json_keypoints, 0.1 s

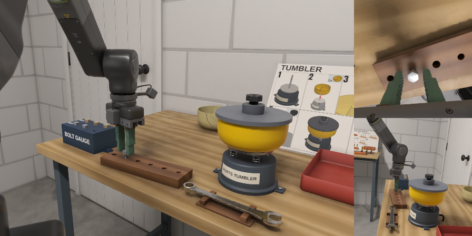R 418 -289 50, 0 0 -100, -92 -39 0, 31. Base. Camera -278 -151 318, 89 -37 -25, -38 -93 1
{"arm": {"points": [417.5, -289.0, 169.9, 441.1, -278.9, 49.9, 394.0, -298.7, 49.9]}, "base": [0.0, 0.0, 0.000]}

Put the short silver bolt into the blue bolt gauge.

{"arm": {"points": [417.8, -288.2, 167.8, 441.5, -278.3, 47.8, 394.4, -298.0, 47.7]}, "base": [-0.1, -0.1, 0.000]}
